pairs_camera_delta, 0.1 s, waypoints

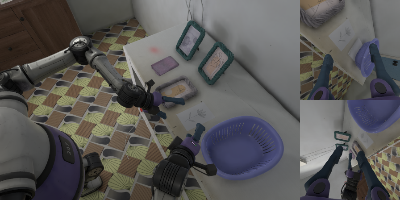R 143 108 669, 45 -37 81, -46 68 57, 40. L 92 37 862, 81 25 54, 58 -54 -61, 100. Camera 865, -11 -57 -81

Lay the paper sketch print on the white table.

R: position x=+0 y=+0 z=+0 rotation rx=+0.0 ry=+0.1 rz=-0.3 | L: position x=-1 y=+0 z=-1 rotation rx=-0.2 ry=-0.6 rz=+0.4
